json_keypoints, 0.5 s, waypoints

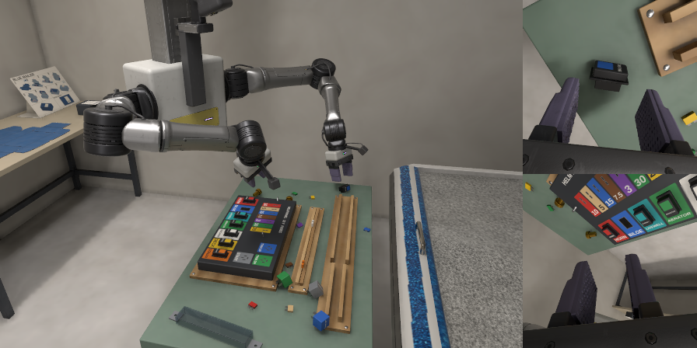R 457 -72 210, -34 40 -85, -9 -91 -39, 32. L 463 373 52, 27 -2 -96, -7 -100 0, 58. Base. Camera 1181 -758 705, -64 63 -44, 71 70 -2
{"right": {"points": [498.4, -119.7, 312.0, 459.5, -48.1, 220.2, 454.8, -95.4, 199.9]}, "left": {"points": [430.6, 375.0, 167.4, 460.6, 333.9, 52.0, 465.7, 411.4, 51.8]}, "base": [0.0, 0.0, 0.000]}

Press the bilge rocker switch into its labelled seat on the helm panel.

{"right": {"points": [516.3, -40.6, 306.2, 463.3, 48.5, 240.5, 453.7, 6.7, 211.8]}, "left": {"points": [431.0, 375.2, 163.5, 460.9, 333.9, 48.2, 466.1, 411.4, 47.9]}, "base": [0.1, 0.1, 0.000]}
